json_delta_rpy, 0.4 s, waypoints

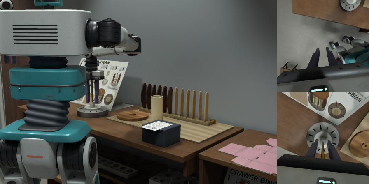R 520 -38 76, 0 0 -100, -23 -97 0, 40. L 300 299 308, 0 0 -100, -26 -97 0, 30. Base. Camera -1257 -539 482, 97 14 -19, 14 -99 0

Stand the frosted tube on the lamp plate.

{"right": {"position": {"x": -2.5, "y": -8.3, "z": 95.6}, "rotation": {"roll": 0.0, "pitch": -0.2, "yaw": -0.5}, "grip": 0.63}, "left": {"position": {"x": -0.2, "y": 0.0, "z": 0.3}}, "base": {"forward": -0.1, "left": 0.0, "turn_left": 0.0}}
